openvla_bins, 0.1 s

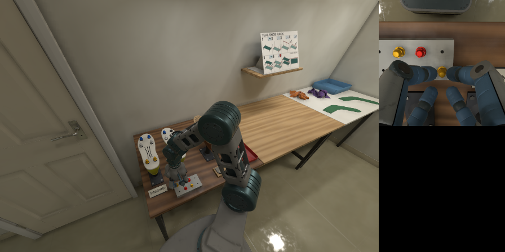R -70 305 762, 0 77 64, -94 -22 27, 26, tips 0 -23 157, 23 0 157, 0 22 157, -23 0 157. Base. Camera 795, 0 -77 -64

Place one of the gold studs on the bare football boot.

128 132 132 128 128 128 43 128 128 128 128 128 128 128 128 128 128 128 128 128 128 128
